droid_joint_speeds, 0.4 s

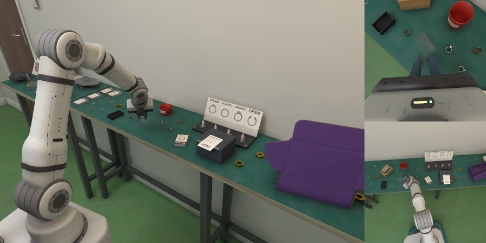R joints 0 21 112 -137 -26 -70, 629 70 870, 44 30 -85, 57 -82 0, 20. Torso joints 352. Base. Camera -222 -592 1442, 77 41 -50, 45 -89 -3

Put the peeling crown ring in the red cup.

[0.13, 0.38, -0.80, -0.26, -0.55, -0.02, 0.84, 0.000, 0.000, 0.000, 0.000]
